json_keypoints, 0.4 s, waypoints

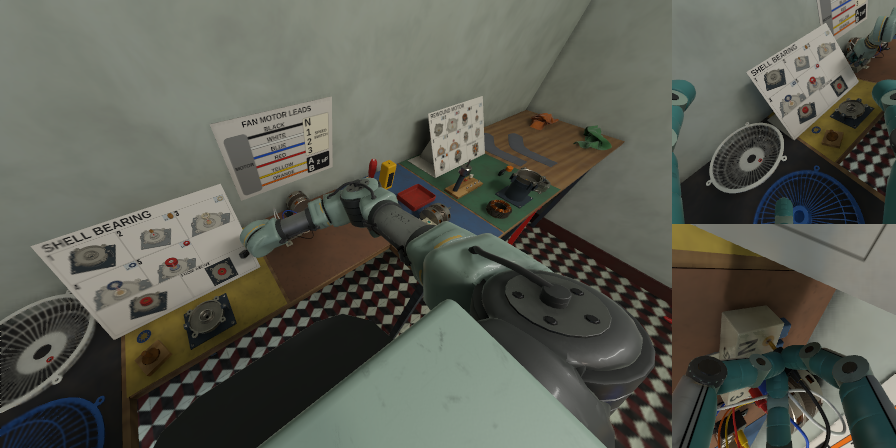R 654 -128 63, 67 -24 -70, 67 -20 71, 2, tips 0 -8 142, 10 1 144, -10 -1 144. L 284 510 375, 80 -54 -25, -50 -84 21, 142, tips 0 82 147, 71 -41 147, -71 -41 147. Base. Head -33 48. Camera 91 -41 677, 57 -37 -74, -54 -84 0
{"right": {"points": [573.9, -99.8, 147.0, 646.8, -126.2, 54.7, 661.7, -130.6, 70.4], "thumb": [0.0, -7.8, 141.8], "index": [9.5, 0.5, 144.3], "middle": [-9.8, -0.9, 144.4]}, "left": {"points": [187.5, 575.3, 405.5, 242.9, 442.2, 391.8, 324.5, 578.2, 358.5], "thumb": [0.0, 82.0, 146.6], "index": [71.1, -41.1, 146.5], "middle": [-71.1, -41.1, 146.5]}, "base": [0.0, 0.0, 0.000], "head": [-0.572, 0.829]}

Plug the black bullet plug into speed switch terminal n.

{"right": {"points": [574.5, -99.9, 149.6, 647.1, -125.9, 57.1, 660.8, -130.0, 71.2], "thumb": [0.0, -3.6, 139.6], "index": [-7.5, -4.5, 135.3], "middle": [8.2, -4.9, 134.9]}, "left": {"points": [186.6, 575.5, 405.3, 242.0, 442.4, 391.7, 323.6, 578.5, 358.4]}, "base": [0.0, 0.1, 0.000], "head": [-0.570, 0.829]}
